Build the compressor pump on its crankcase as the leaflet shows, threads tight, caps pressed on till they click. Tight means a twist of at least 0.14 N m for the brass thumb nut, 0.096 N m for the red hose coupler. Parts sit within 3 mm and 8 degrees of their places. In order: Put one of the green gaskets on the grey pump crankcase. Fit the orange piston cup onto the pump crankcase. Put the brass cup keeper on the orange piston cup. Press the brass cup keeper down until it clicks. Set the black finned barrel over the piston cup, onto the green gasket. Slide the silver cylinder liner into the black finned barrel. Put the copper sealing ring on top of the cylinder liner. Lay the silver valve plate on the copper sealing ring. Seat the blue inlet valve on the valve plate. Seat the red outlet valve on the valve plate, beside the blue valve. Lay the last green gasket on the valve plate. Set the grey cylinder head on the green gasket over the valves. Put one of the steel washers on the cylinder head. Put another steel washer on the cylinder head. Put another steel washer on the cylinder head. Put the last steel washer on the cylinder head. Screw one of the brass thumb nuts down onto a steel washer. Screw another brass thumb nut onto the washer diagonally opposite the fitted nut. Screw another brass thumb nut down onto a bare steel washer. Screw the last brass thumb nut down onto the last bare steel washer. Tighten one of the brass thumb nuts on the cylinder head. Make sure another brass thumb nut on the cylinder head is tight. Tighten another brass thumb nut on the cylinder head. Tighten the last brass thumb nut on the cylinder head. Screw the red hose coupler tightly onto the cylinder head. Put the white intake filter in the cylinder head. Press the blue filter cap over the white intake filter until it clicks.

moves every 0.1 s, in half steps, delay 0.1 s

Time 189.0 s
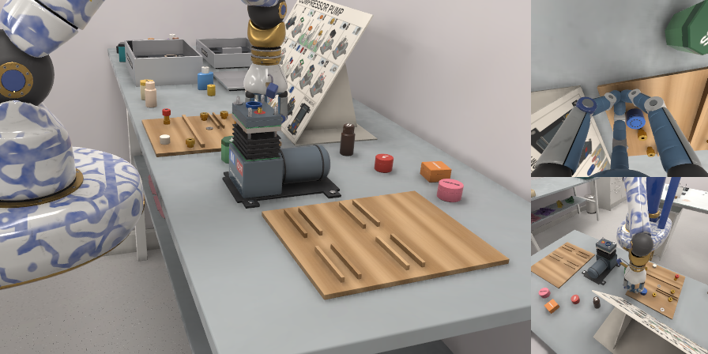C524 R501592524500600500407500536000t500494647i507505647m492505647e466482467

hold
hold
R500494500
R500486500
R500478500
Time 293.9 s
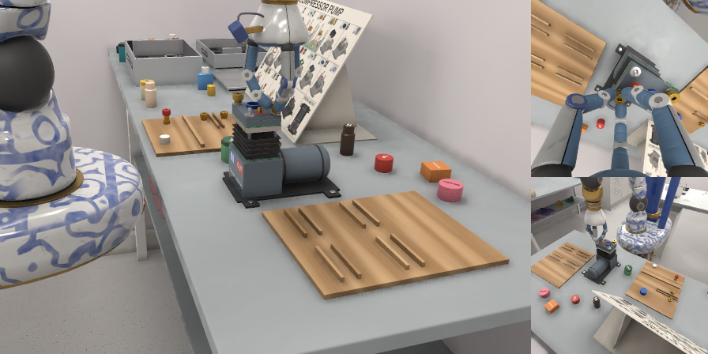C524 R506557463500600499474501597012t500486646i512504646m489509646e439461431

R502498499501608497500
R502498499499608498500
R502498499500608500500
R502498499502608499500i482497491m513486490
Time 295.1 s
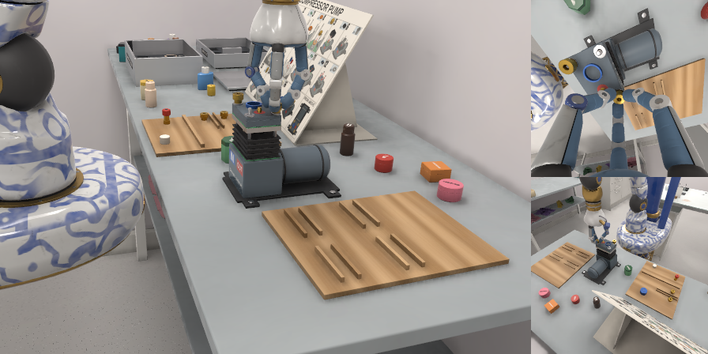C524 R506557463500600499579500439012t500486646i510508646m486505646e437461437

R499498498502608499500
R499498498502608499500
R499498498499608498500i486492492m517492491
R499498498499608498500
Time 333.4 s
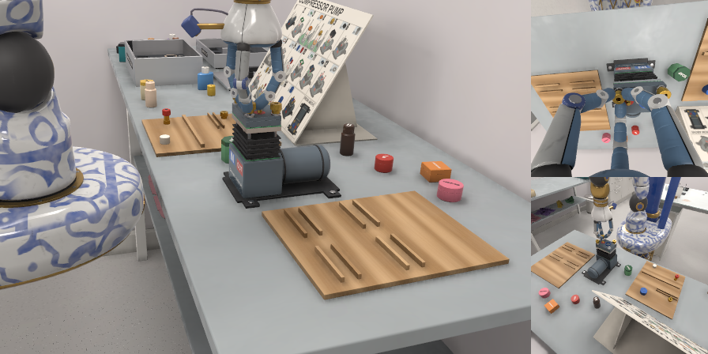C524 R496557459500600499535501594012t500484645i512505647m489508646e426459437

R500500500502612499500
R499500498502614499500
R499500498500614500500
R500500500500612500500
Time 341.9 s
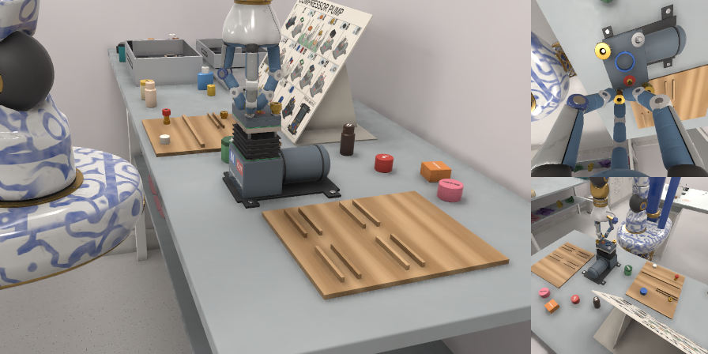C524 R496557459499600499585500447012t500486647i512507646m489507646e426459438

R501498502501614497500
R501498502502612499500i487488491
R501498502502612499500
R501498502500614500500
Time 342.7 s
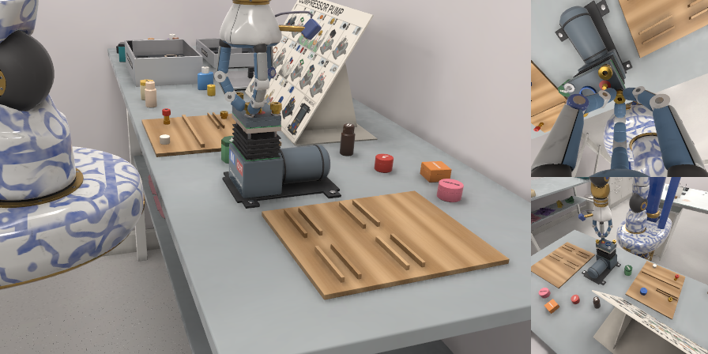C524 R496557459500600499433499426012t500486647i513507646m489507646e426459439

R503498501500522500500m512487491
hold
hold
R500500500500500500500
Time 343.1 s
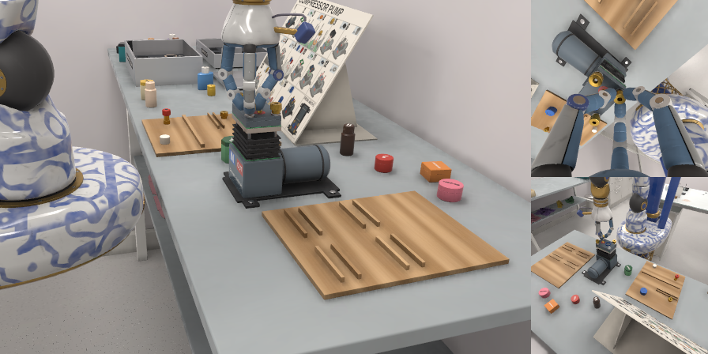C524 R496557459500600499414499449012t500486647i513507646m489507646e426459439

hold
Ri487488492
hold
Rt500513493i489490493m511490492
R502498499500494500500t500505497i495496497m504495497
R503498501500488500500t500499500i500501500m499500500
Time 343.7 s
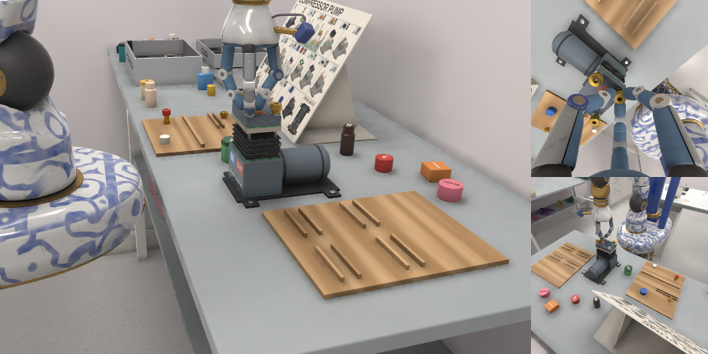C524 R496557459500600499414499448012t500486647i513507647m489507646e426458439

R503498501500482500500t500499500i501501500m499500500
R502498499500476500500t500498500i501500500m499501500
R500500500500446500500t500498500i502500500m499500500
R500500500500410500500t500496500i503501499m497501499
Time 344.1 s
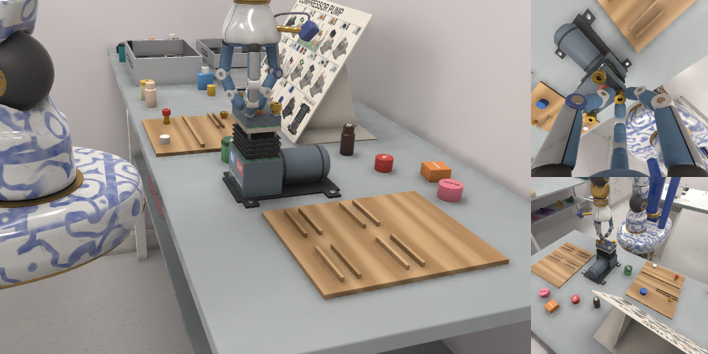C524 R496557459500600499422499438016t500484647i515509647m487509647e426459439

R500500500498392501500t500497500
R500500500498388501500i501500500m498502499
R500500500501386502500t500499500m499501500
R499500498501386502500
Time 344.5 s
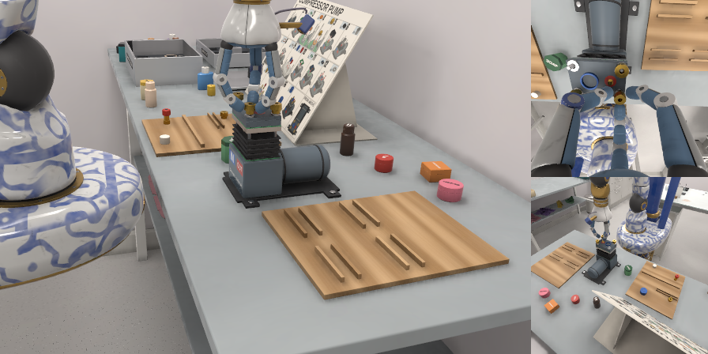C524 R496557459500600499498499400022t500481647i517509646m484510646e426459439

R499500498498388501500i500501500
R500498500498388501500i500501500
R501498502500386500500
R500500500500386500500
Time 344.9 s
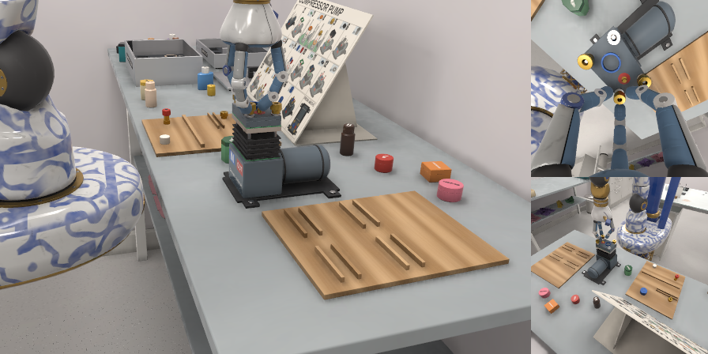C524 R496557459500600499567499426023t500481647i517510647m484510646e426459439

R499500498498388501500m499499501
R500500500498388501500
R500500500499386503500
R500500500499386503500
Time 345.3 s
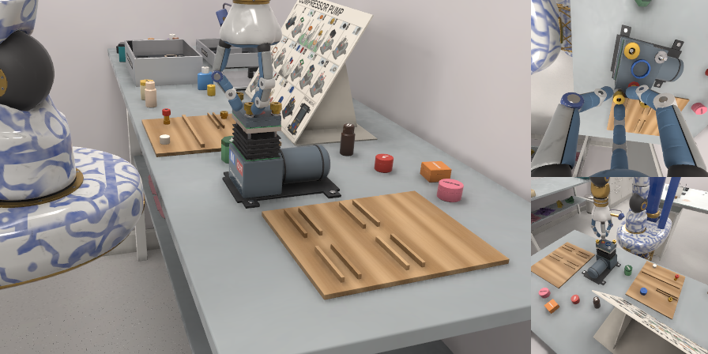C524 R496557459500600499599500515023t500480647i517510647m483510647e425458439

R500500500500388500500
R500500500500388500500
R500498500498386501500
R502500499498386501500
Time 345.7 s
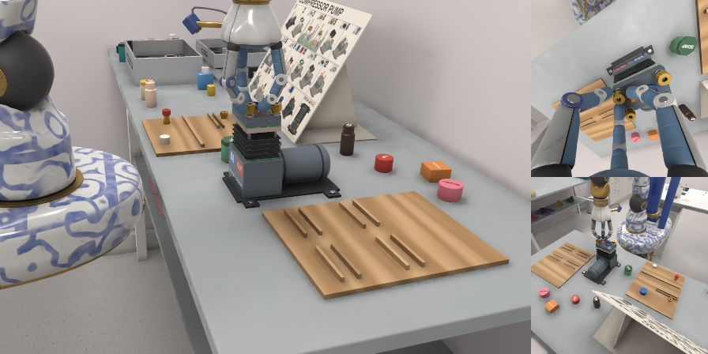C524 R496557459500600500562500579023t500480647i517510647m483509647e426458439

R500500500498388501500
R500500500498388501500
R500500500498386501500
R500500500500386500500
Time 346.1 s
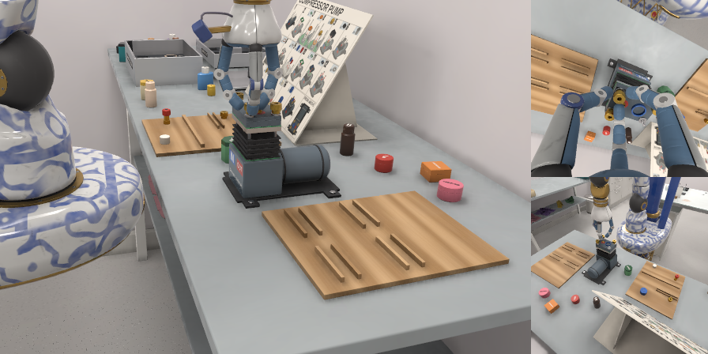C524 R496557459500600499469501595023t500480647i517510647m483509647e426459439

R500498500500386500500
R500498500498388501500
R500500500498388501500
R500500500500390500500
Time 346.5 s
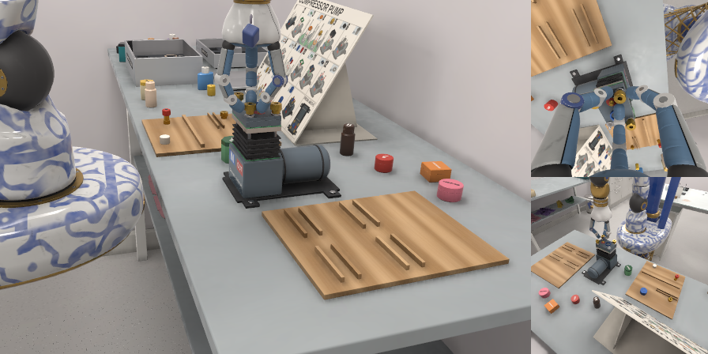C524 R496557459500600499412501547023t500480647i517510647m483509647e426459439

R499500498500426500500
R499500498500472500500
R500500500
R500500500500500500500
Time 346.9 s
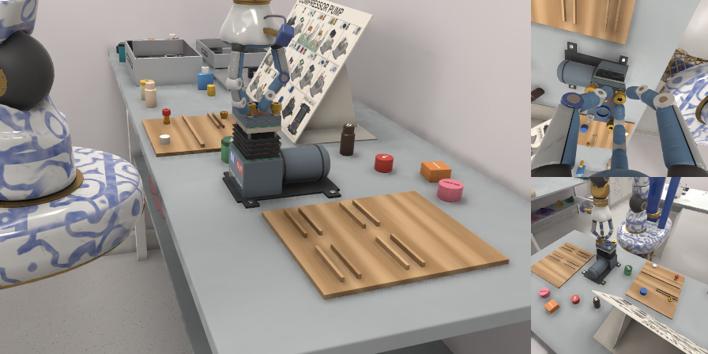C524 R496557459500600499400500494023t500480647i517510647m483509647e426458439

Rt500503500i498499500m502499500
R500498500500504500500t500506500i495497500m505498500
R500498500500508500500m505497500
R500500500500514500500t500506500i495497500m505497500
R500500500500524500500t500501499i499500499m505497499
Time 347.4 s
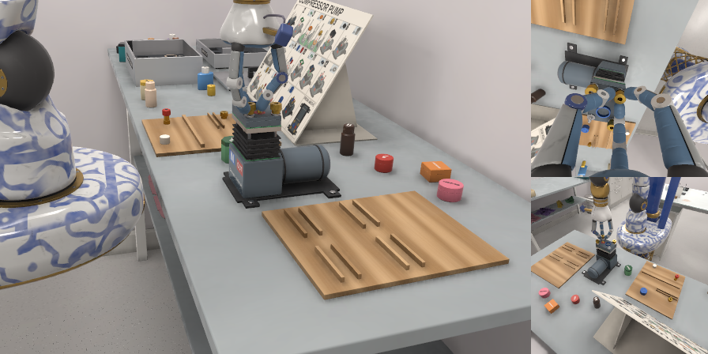C524 R496557459500600499400500496017t500484647i514508647m485508647e426458439

R500500500500558500500t500506497i492496496m507496496
R500500500500594500500t500513493i484491490m515491490
R500500500500612500500t500519490i477487485m521487485
R499500503502616499500i477488485
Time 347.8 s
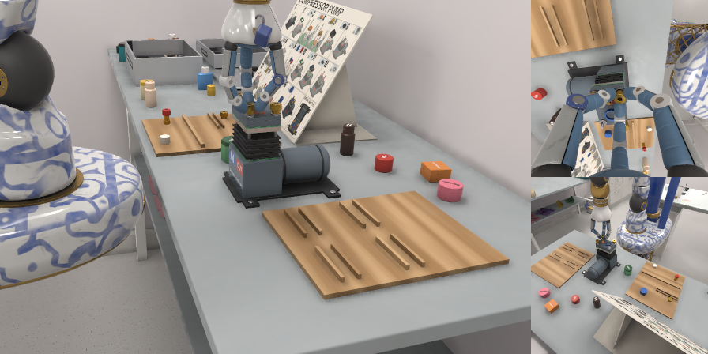C524 R496557459500600499408500539013t500486647i514507647m488507647e426459439

R499498503502616499500i477490486
R502498504502616499500
R502498504500616500500i477492486m520487486
R503498503500618500500
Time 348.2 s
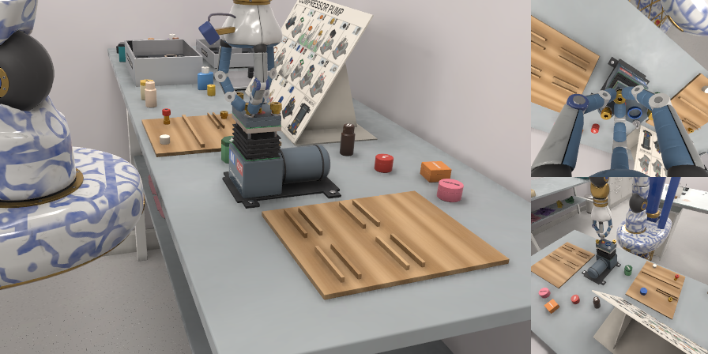C524 R496557459500600499462501593011t500487647i513505646m489507646e426459439

R503498501502616499500
R503498501501616497500
R503498501501616497500
R504498500502616499500i477492486m519486486
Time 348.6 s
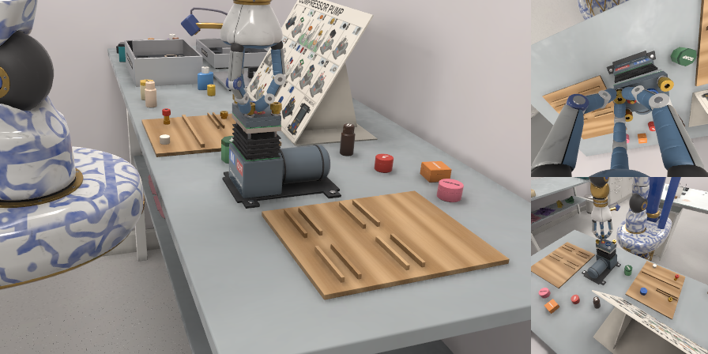C524 R496557459500600499558501581011t500487647i513505646m489507646e426459439

R504498498502618499500
R504498498501618497500
R502498499501616497500
R501498497502616499500i477493486
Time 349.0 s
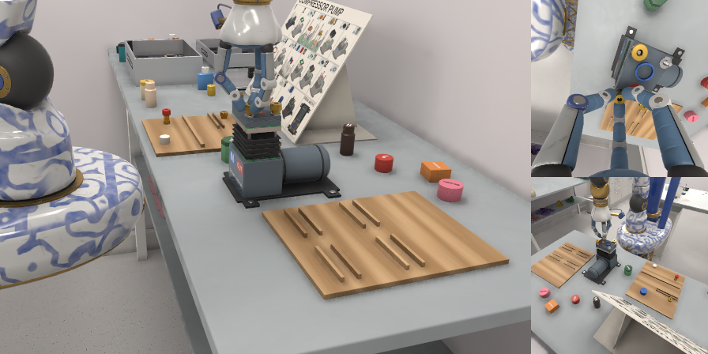C524 R496557459500600499600500505011t500487647i513505646m488506646e426459439

R501498497502616499500
R501498497499616498500
R499498498499616498500
R498498496502616499500
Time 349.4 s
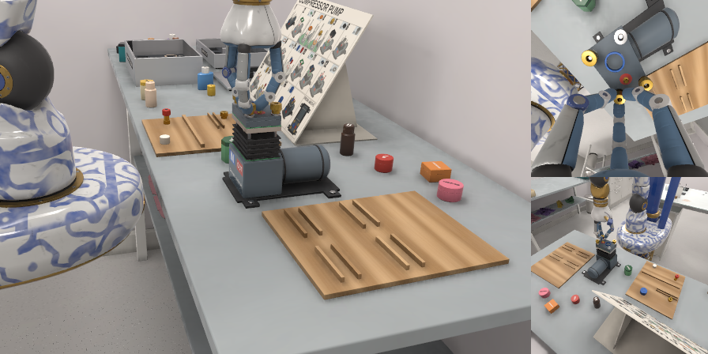C524 R496557459500600499575500433011t500487647i512506646m488506646e426459439

R498498496502618499500
R497498497500616500500
R497498499500594500500
R497498499500566500500
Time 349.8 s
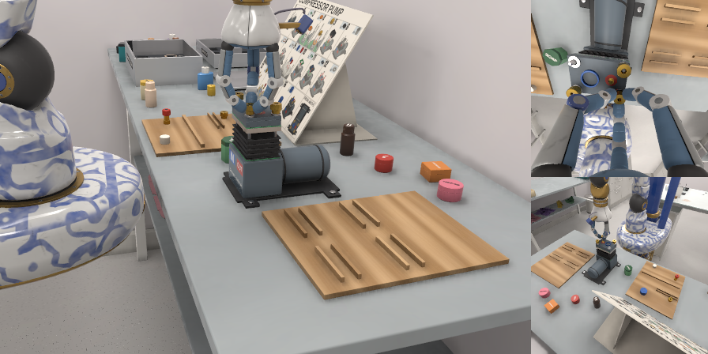C524 R496557459500600499484499401011t500487647i512507646m488506646e426458439

R497498499500552500500
R496498500500548500500
R496498500500548500500
R496498500500548500500
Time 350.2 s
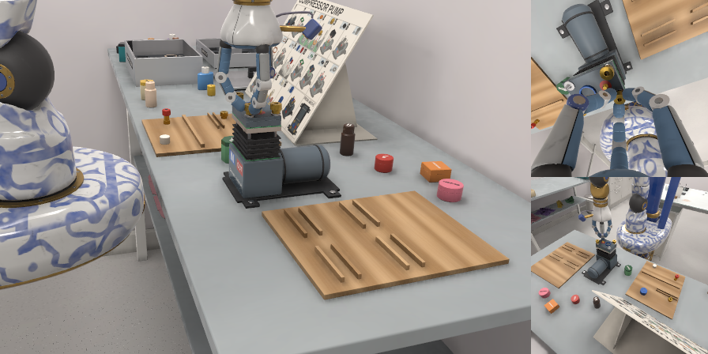C524 R496557459500600500442500418011t500487647i512507646m488506646e426458439

R496498500500548500500
R496498502500546500500
R496498502500530500500
hold
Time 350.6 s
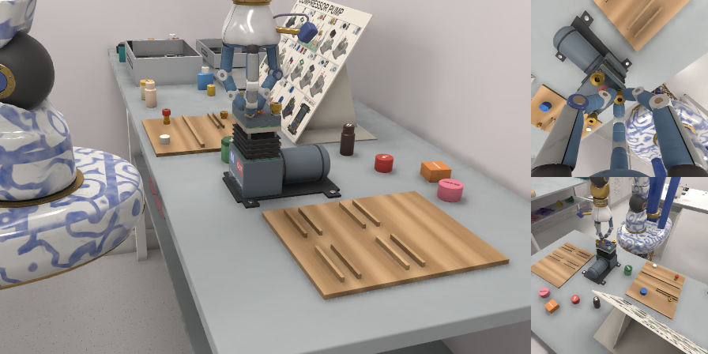C524 R496557459500600500419500441011t500487647i512507646m488506646e425458439

R496498502500502500500
hold
R498500501
hold
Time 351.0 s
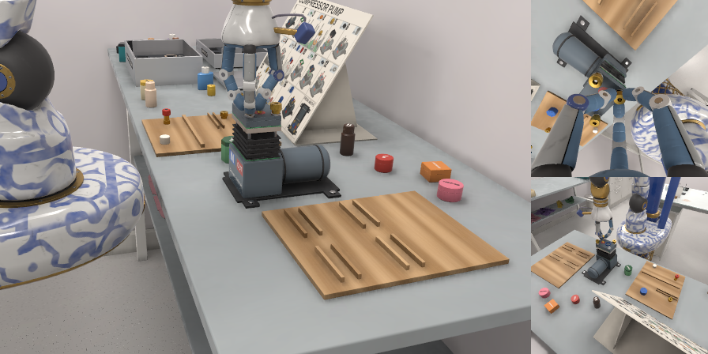C524 R496557459500600499414500449011t500487647i512507646m488506646e425458439

R498498501
Ri478492487m521488485
R500500500500500500500
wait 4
R498498501500494500500t500510495i487495494m512492493
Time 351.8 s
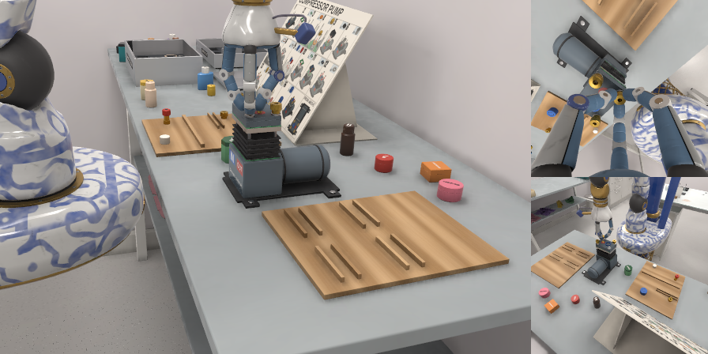C524 R496557459500600500414500450011t500487646i512507646m488507646e426458439

R496498502498486501500t500501500i499499500m501499500
R498498501498482501500t500499500i501500500m499500500
R498498501500472500500t500499500i501501500m499501500
R500500500500442500500t500499499i501501499m499502499
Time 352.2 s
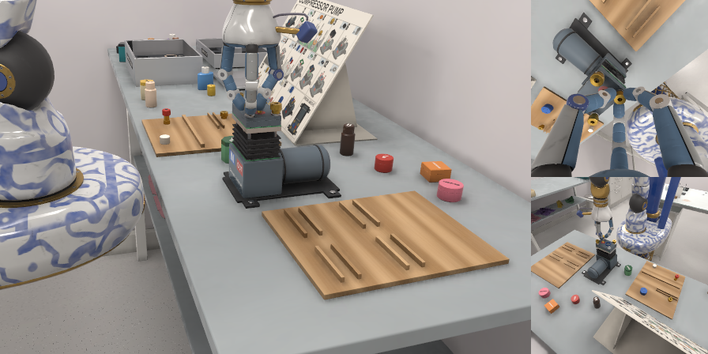C524 R496557459500600499417500444013t500486647i513508647m487507647e426458439

R500500500498412501500t500498499i502501499m498502499
R500500500499398503500t500497499i503501499m497502500
R500498500501394502500i502501500
R499498498500394500500t500498500m499501500
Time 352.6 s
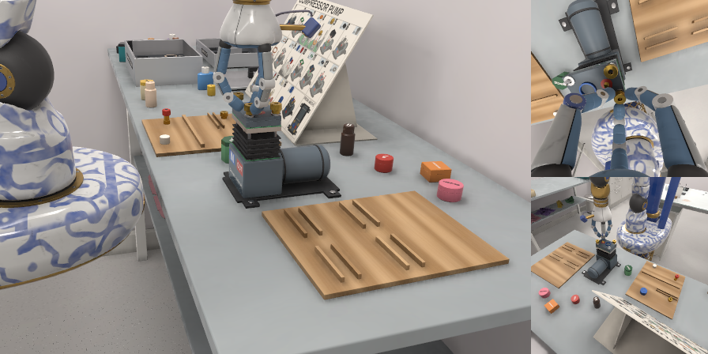C524 R496557459500600499465499406019t500483646i515509646m484509646e426459439

R499500498500396500500
R500500500498396501500
R502500499498396501500
R500500500500394500500i501500500
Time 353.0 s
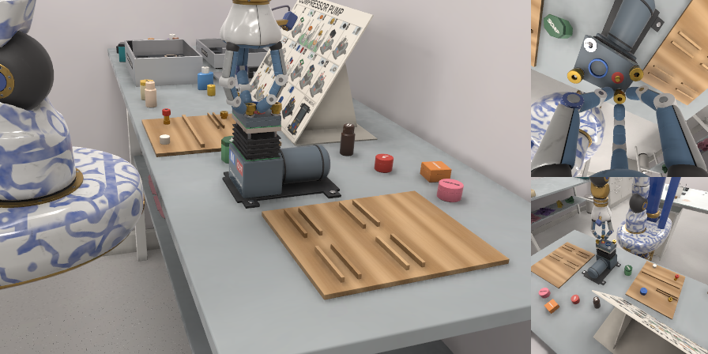C524 R496557459500600499534499406022t500481646i516510646m483509646e426458439

R500500500501394502500
R500500500498396501500
R500500500498396501500
R500498500498394501500
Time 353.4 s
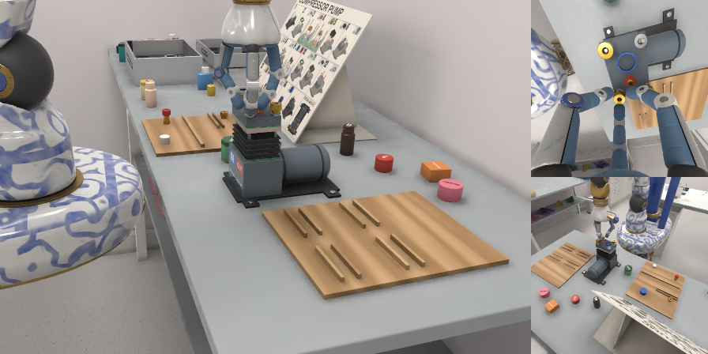C524 R496557459500600499595499469022t500481646i517510646m483509646e426458439

R500498500498402501500
R500500500501440502500
R500500500501480502500
hold
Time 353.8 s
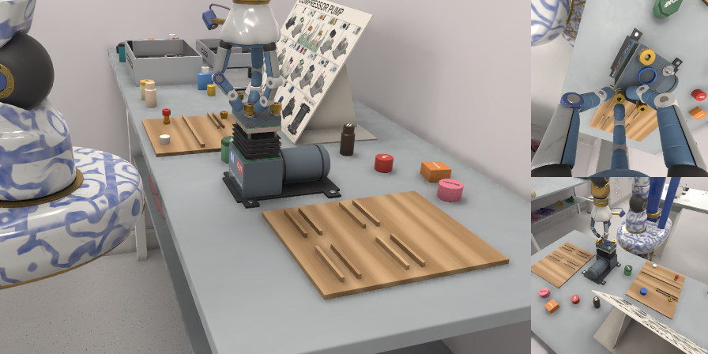C524 R496557459500600499594500534022t500481646i517510646m483509646e426458439

hold
R500500500500504500500t500502500i498499500m502499500
R500500500500510500500t500504500i496497500m503498500
R500500500500518500500
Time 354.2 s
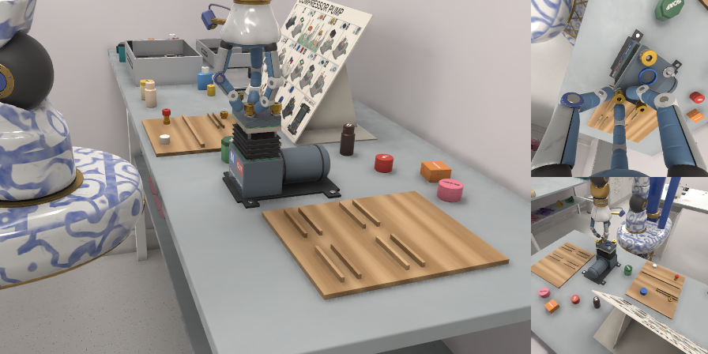C524 R496557459500600499594501535022t500482646i517510646m484509646e426459439

R500500500500526500500t500504500i496497500m504498500
R500500500499538498500t500500501i496498500m504498500
R500500500499550498500t500502499i497498498m503498499
R500500500502556499500t500509495i489494493m510493494
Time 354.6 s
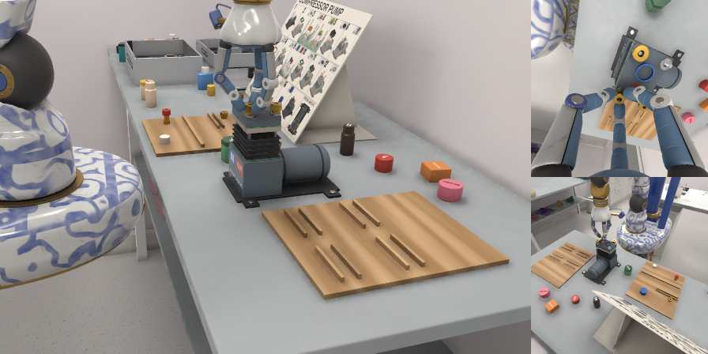C524 R496557459500600499599500515015t500485647i513507647m487508647e426458439

R501500497502556499500t500516491i482490488m517489488
R501500497500556500500t500517491i480489487m519487487
R501498497500556500500i480490487
R501498497500556500500m517488488
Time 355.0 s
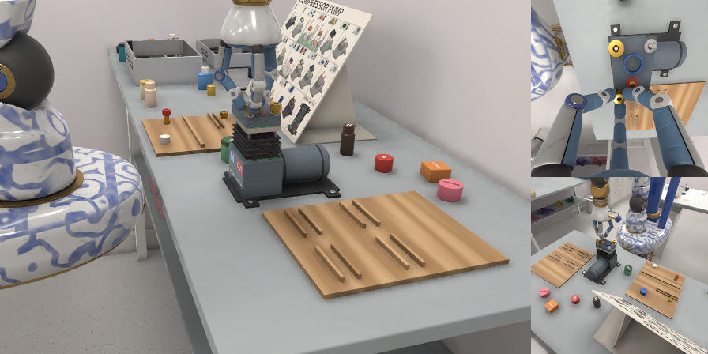C524 R496557459500600499596500472012t500486646i512506646m489507645e426459439

R499498498502556499500
R499498498502556499500
R499498498500556500500
R499498498500556500500
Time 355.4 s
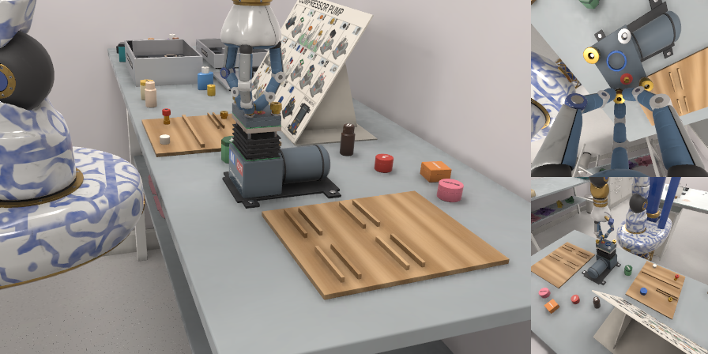C524 R496557459500600500579500438011t500486646i512506646m489507645e426459439

R499498498500556500500
R499498498499556498500m516487489
R499498498499556498500
R497498499500556500500
